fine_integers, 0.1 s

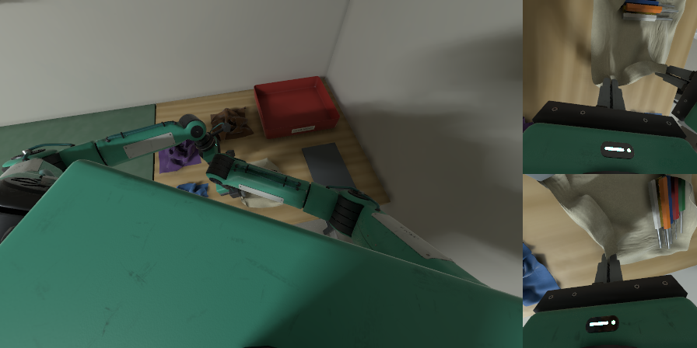R 377 185 56, 10 -18 -98, 48 -85 20, 2. L 462 285 76, -1 -40 -92, -84 -49 22, 2. Base. Head 18 62. Camera 116 23 779, 44 14 -88, 31 -95 0
37659,18508,5566,28455,7473,737,209,46228,28490,7583,24167,-13348,2650,208,0,0,0,3148,10825

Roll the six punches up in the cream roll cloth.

37355,19447,4667,28282,7422,858,0,45949,29349,6256,24001,-13182,3087,263,0,0,1,3126,10825
